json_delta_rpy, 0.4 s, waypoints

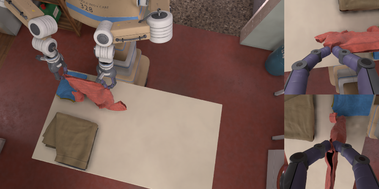R 457 -87 364, 18 0 -98, -98 0 -18, 0, tips 0 -8 148, 0 7 149. L 457 137 364, 34 -3 -94, -9 -100 0, 0, tips 0 9 146, 0 -8 147. Base. Camera 710 370 1263, -27 -6 -96, -24 97 0

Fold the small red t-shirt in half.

{"right": {"position": {"x": -0.4, "y": -0.5, "z": 40.3}, "thumb": {"thumb_x": 0.0, "thumb_y": 33.6, "thumb_z": -21.8}, "index": {"index_x": 0.0, "index_y": -46.8, "index_z": -36.8}}, "left": {"position": {"x": -0.5, "y": 0.6, "z": 40.1}, "thumb": {"thumb_x": 0.0, "thumb_y": -16.7, "thumb_z": -8.0}, "index": {"index_x": 0.0, "index_y": 23.3, "index_z": -12.4}}, "base": {"forward": 0.2, "left": 0.2, "turn_left": 0.0}}
